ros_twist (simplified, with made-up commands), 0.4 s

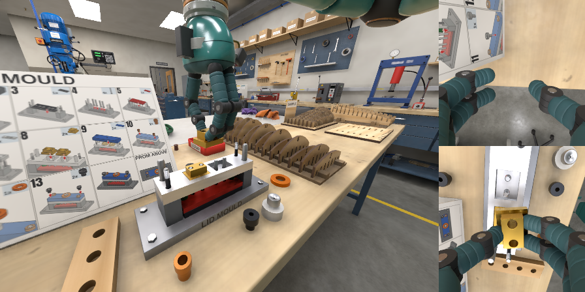R 398 -178 1020, 1 1 -100, -98 -18 -1, 16, tips 0 -16 145, 12 17 146, -12 18 146. L 481 251 1015, 0 1 -100, -100 -1 0, 34, tips 0 26 146, 12 -25 147, -12 -25 147. Base. Head -35 20. Camera 185 -53 1079, 77 -54 -35, -57 -82 0

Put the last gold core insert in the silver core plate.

right_twist: {linear: {x: 0.024, y: -0.079, z: -0.057}, angular: {x: 0.00, y: 0.01, z: -0.38}}
right_gripper: {position: 0.002}
right_thumb: {thumb_x: 0.000, thumb_y: 0.000, thumb_z: 0.000}
right_index: {index_x: 0.000, index_y: 0.000, index_z: 0.000}
right_middle: {middle_x: 0.000, middle_y: 0.000, middle_z: 0.000}
left_twist: {linear: {x: 0.000, y: 0.000, z: 0.000}, angular: {x: 0.00, y: 0.00, z: 0.00}}
left_gripper: {position: 0.035}
left_thumb: {thumb_x: 0.000, thumb_y: 0.000, thumb_z: 0.000}
left_index: {index_x: 0.000, index_y: 0.000, index_z: 0.000}
left_middle: {middle_x: 0.000, middle_y: 0.000, middle_z: 0.000}
cmd_vel: {linear: {x: 0.000, y: 0.000}, angular: {z: 0.000}}
head: {pan: 0.00, tilt: 0.00}
